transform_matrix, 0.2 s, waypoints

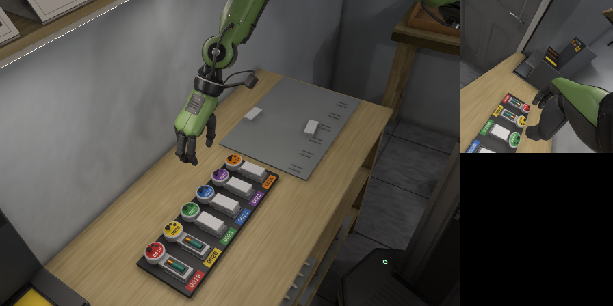R 537 -440 307, 0 -6 -100, 96 26 -2, 47, tips 14 16 124, 24 77 126, 6 78 125, -10 40 66. Base. Camera 855 126 918, -41 -59 -70, -79 61 -5
matrix: -0.264 0.965 -0.004 0.537 0.963 0.263 -0.062 -0.440 -0.059 -0.021 -0.998 0.307; gripper: 0.047; thumb: 0.014 0.016 0.124; index: 0.024 0.077 0.126; middle: 0.006 0.078 0.125; ring: -0.010 0.040 0.066
base: 0.000 0.000 0.000

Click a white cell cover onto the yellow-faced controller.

matrix: -0.264 0.964 -0.009 0.540 0.963 0.263 -0.062 -0.442 -0.057 -0.025 -0.998 0.305; thumb: 0.014 0.015 0.124
base: -0.027 0.000 -0.018
